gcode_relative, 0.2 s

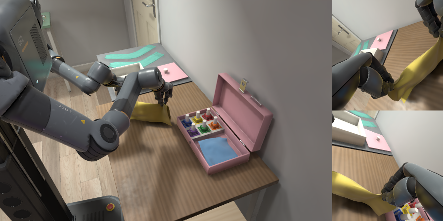R 501 176 124, 1 1 -100, 59 81 1, 0, tips 15 38 124, 24 49 124, 6 49 124, -14 43 56. L 341 252 121, 0 0 -100, -58 -82 0, 0, tips 17 -36 123, 24 -48 124, 6 -42 121, -14 -43 56. Base. Camera 378 -701 793, 12 77 -63, 98 -19 -5

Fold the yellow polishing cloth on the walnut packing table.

T1 G91 G1 X-11.1 Y-23.9 Z-20.7 A3.0 B-2.4 C0.0 S0.0
T2 G91 G1 X-11.9 Y-24.2 Z-21.3 A3.0 B-2.1 C0.1 S0.0
